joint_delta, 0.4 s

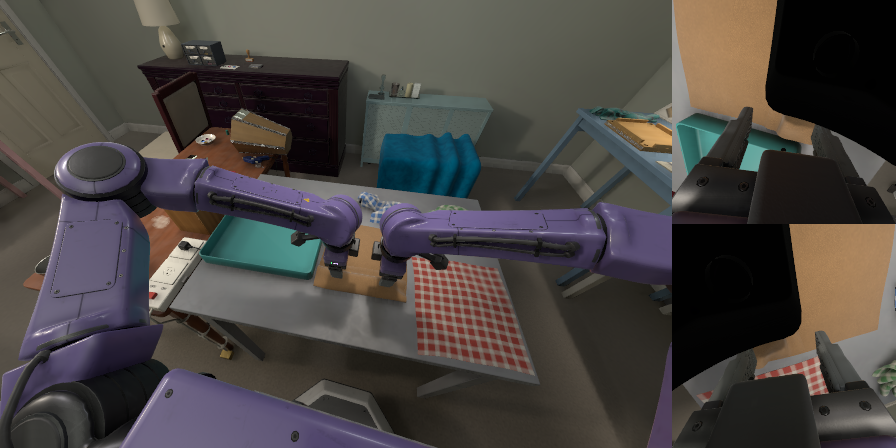R joints 117 25 64 115 -63 -79 16, 445 -39 86, 22 1 -98, 98 3 22, 70. L joints 114 35 66 120 -65 -84 20, 439 83 87, 21 1 -98, -98 -4 -21, 70. Torso joints 636. Base. Camera 126 18 590, 64 15 -75, 23 -97 0

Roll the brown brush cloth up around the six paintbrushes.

R512502494529468512531500 L511502493530465508534500
